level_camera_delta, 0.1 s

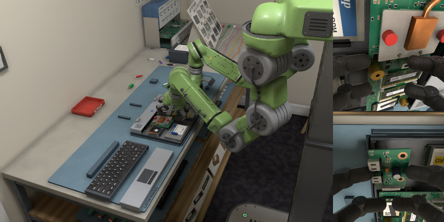R 66 826 1312, -10 99 3, -37 -1 -93, 34, tips 18 -24 132, 18 26 131, -18 11 125, -18 -10 125. L -33 840 1232, -17 91 38, -92 -29 27, 38, tips 18 27 131, 18 -27 131, -18 -27 131, -18 27 130. Base. Camera 1726, -3 55 83, 100 6 0

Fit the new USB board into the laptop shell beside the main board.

R496513500499500500485t501507496i501487494m500504502r500496502 L500500500500500500496t500500501i500504498m500500500r500500500 B500500500
